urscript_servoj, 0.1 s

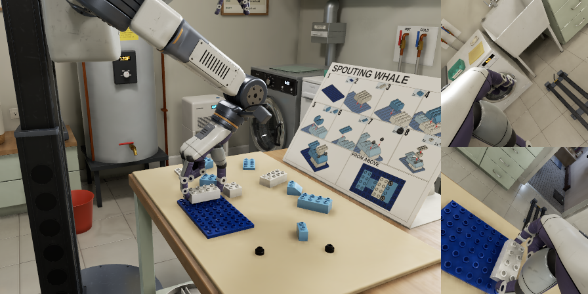R joints 67 85 -103 103 -95 92 9, 262 -518 45, 0 0 -100, -98 -19 0, 40, tips 15 9 124, 14 82 125, 7 45 62, -10 42 56, -22 42 51. L joints 82 53 -52 109 66 -97 46, 561 255 400, 0 0 -100, -100 0 0, 96, tips 15 12 123, 21 -106 124, 4 -106 125, -13 -107 122, -28 -104 102. Torso joints 786. Base. Camera 93 -1267 390, 25 92 -31, 96 -27 0
servoj([1.1698, 1.4890, -1.8008, 1.8016, -1.6587, 1.6089, 0.1555]) # right
rq_move(150) # right
set_thumb([0.015, 0.009, 0.124]) # right
set_index([0.014, 0.082, 0.125]) # right
set_middle([0.007, 0.045, 0.062]) # right
set_ring([-0.010, 0.042, 0.056]) # right
set_little([-0.022, 0.042, 0.051]) # right
servoj([1.4295, 0.9203, -0.9120, 1.9026, 1.1442, -1.6989, 0.8016]) # left
rq_move(0) # left
set_thumb([0.015, 0.012, 0.123]) # left
set_index([0.021, -0.106, 0.124]) # left
set_middle([0.004, -0.106, 0.125]) # left
set_ring([-0.013, -0.107, 0.122]) # left
set_little([-0.028, -0.104, 0.102]) # left
set_torso([0.786])
set_base([0.000, 0.000, 0.0000])

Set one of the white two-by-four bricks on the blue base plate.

servoj([1.1693, 1.4881, -1.8009, 1.7968, -1.6577, 1.6078, 0.1511]) # right
rq_move(190) # right
set_thumb([0.016, 0.029, 0.123]) # right
set_index([0.016, 0.063, 0.123]) # right
set_ring([-0.011, 0.043, 0.055]) # right
set_little([-0.021, 0.041, 0.051]) # right
set_base([0.000, 0.000, -0.0003])
